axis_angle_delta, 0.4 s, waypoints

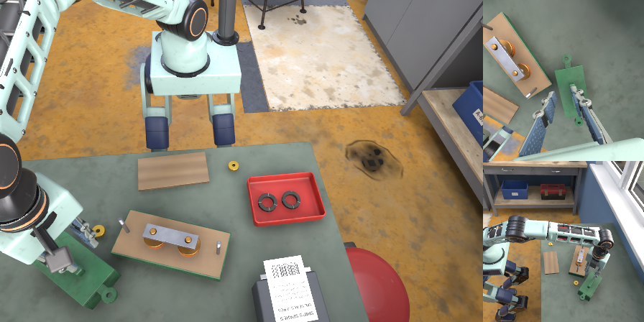R 615 -202 113, 0 1 -100, 80 -60 -1, 36. Base. Camera 798 15 660, -53 15 -84, 13 99 9

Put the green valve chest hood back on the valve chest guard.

position: 0.4 -2.8 -0.3; rotation: -0.20 -0.06 -0.98 3.2
base: 0.0 0.0 0.0
